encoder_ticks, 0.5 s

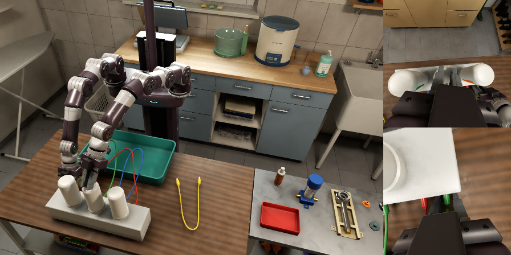R joints 0 71 9 63 -2 15 3, 640 -191 49, 36 -1 -93, -2 -100 0, 30. L joints -16 71 -12 53 0 31 1, 732 -3 263, 57 -16 -80, -27 -96 0, 19. Torso joints 827. Base. Camera 1282 512 1148, -74 -15 -66, -22 97 3
2048,2860,2149,2770,2026,2221,2082,30,1866,2860,1913,2647,2043,2405,2055,19,827,0,0,2048

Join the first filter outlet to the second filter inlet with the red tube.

2046,2873,2142,2754,2026,2231,2084,0,1867,2894,1913,2614,2043,2421,2052,19,826,0,0,2048
